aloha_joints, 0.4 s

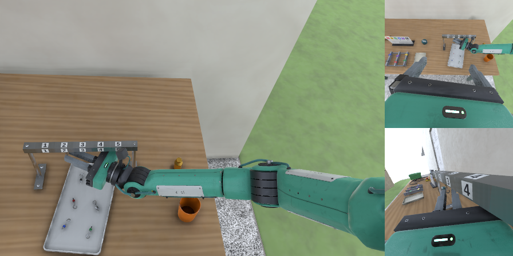R joints 28 26 -48 58 -124 -30 -13, 771 -247 119, 96 25 9, 25 -97 0, 14. L joints 47 34 -34 125 -121 80 2, 566 87 459, 49 -60 -63, -83 -54 -14, 110. Torso joints 837. Camera 327 65 902, 21 -61 -77, -85 -50 16
[0.812, 0.601, -0.594, 2.177, -2.107, 1.397, 0.028, 1.00, 0.491, 0.450, -0.845, 1.010, -2.167, -0.519, -0.235, 0.13, 0.837]

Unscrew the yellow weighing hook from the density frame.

[0.811, 0.601, -0.594, 2.178, -2.107, 1.397, 0.028, 1.00, 0.499, 0.443, -0.847, 1.000, -2.168, -0.519, -0.233, 0.13, 0.837]
